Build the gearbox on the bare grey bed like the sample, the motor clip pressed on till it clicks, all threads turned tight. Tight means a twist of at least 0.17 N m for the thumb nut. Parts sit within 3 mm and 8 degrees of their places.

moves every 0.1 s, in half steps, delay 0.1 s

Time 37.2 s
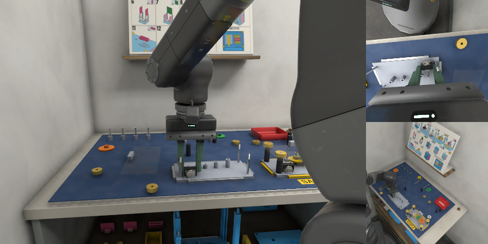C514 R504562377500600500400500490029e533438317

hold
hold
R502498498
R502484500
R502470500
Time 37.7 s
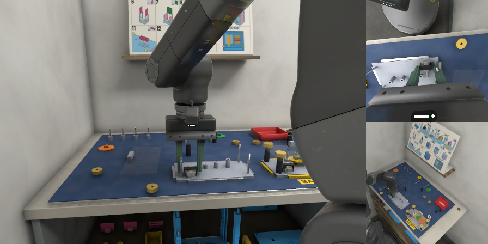C514 R504562377500600500400500490035e533438317

R502472498
R500484498
hold
hold
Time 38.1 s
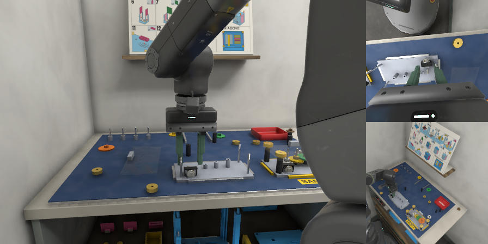C514 R504557377500600500400500490035e535437314

R502498500500500500465
hold
hold
hold
hold
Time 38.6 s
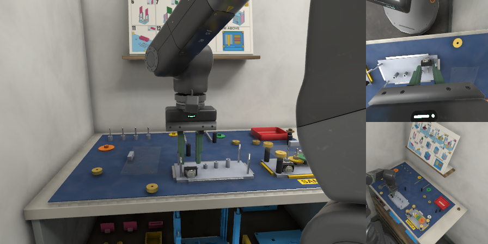C514 R504557377500600500400500490017e536437314

hold
R500500498
R501506494
R501510490
R501516490
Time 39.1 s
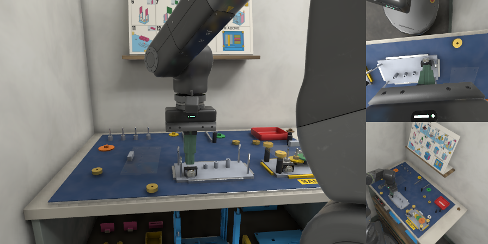C514 R504557376500600500400500490000e535437314

R501520494
R500524500
R500532500
R502534500
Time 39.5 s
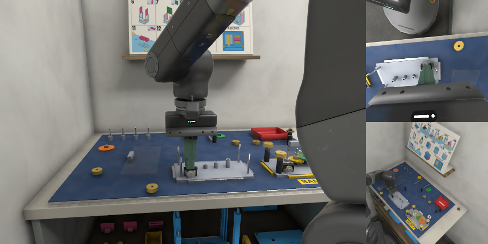C514 R504559375500600500400500490000e535437315

R502530500
R502518500
R502506500
R502502498
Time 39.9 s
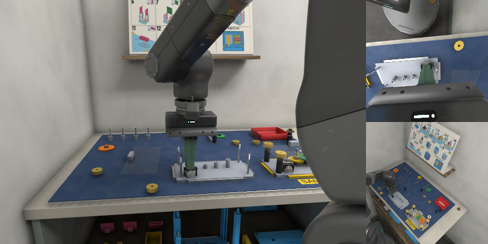C514 R504559375500600500400500490000e534438315

hold
hold
R500488500
R500472500
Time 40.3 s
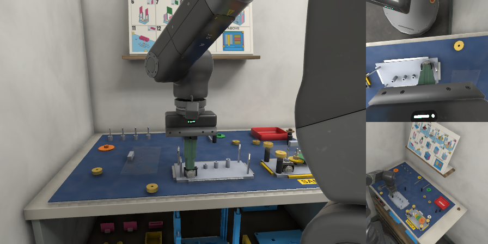C514 R504559375500600500400500490000e535438315

R502458500
R499452504502500500517
R483460534506500501500
R464474567508500501500
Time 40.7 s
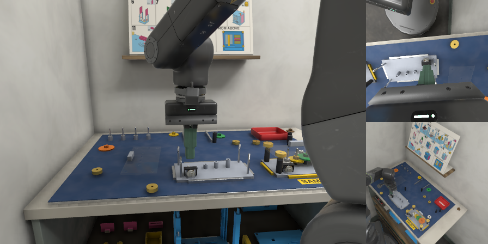C514 R504551376500600501400500490000e538436310

R447490595512500500500
R441496609514500500500
R439498612516500502500
R439498614516500502500
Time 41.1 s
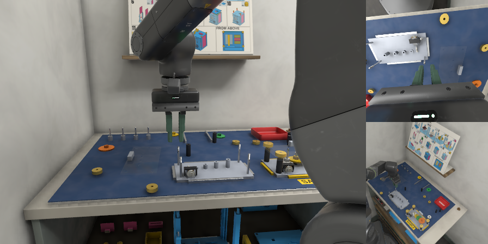C514 R494548394500600508400500490017e530439320

R439498612518500503500
R439498612518500503500
R441498613518500503500
R443500613516500502500
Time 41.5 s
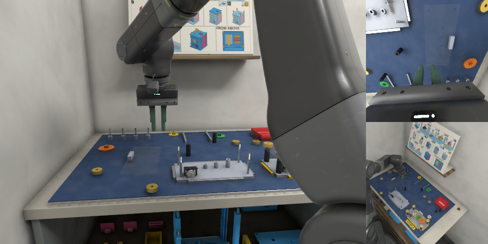C514 R480547418498598520400500490017e519446335

R453506610516500502500
R465514602516500502500
R481518576512500502500
R493520547508500501500
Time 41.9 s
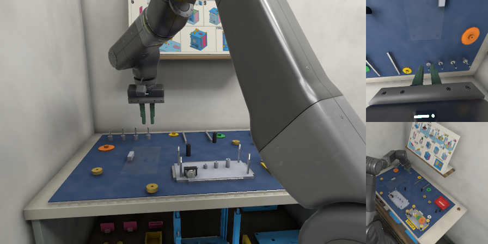C514 R470549442497595530400500490017e510456349

R499512520
hold
hold
hold
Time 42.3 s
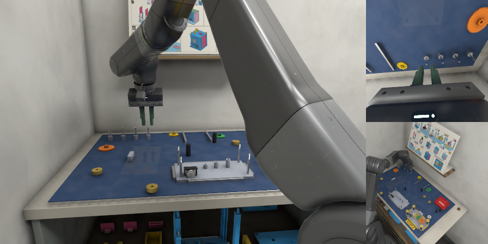C514 R469552449497594533400500490017e508460353

R502510498
R502522498
R502528498
R500526498
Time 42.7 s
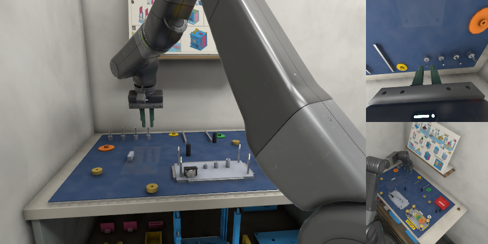C514 R469555448497594533400500490017e507461354

R501524496
R501520496
R502510498
hold
